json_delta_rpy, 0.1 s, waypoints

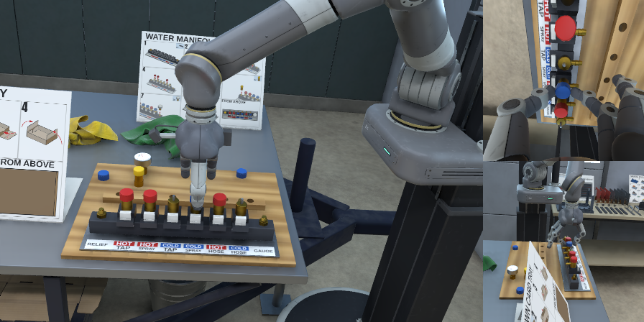R 603 129 125, -2 4 -100, -9 -100 -4, 28, tips 0 -28 175, 30 97 175, 0 23 176, -30 96 175. Camera 699 988 707, -18 -85 -49, -98 15 10

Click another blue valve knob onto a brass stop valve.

{"arm": {"position": {"x": -2.4, "y": -4.3, "z": 18.1}, "rotation": {"roll": 0.0, "pitch": -0.1, "yaw": 0.0}, "grip": 0.20, "thumb": {"thumb_x": 0.0, "thumb_y": -2.0, "thumb_z": 0.0}, "index": {"index_x": 0.0, "index_y": 0.8, "index_z": -0.4}, "middle": {"middle_x": 0.0, "middle_y": 1.1, "middle_z": 0.0}, "ring": {"ring_x": 0.0, "ring_y": -0.2, "ring_z": 0.4}}}
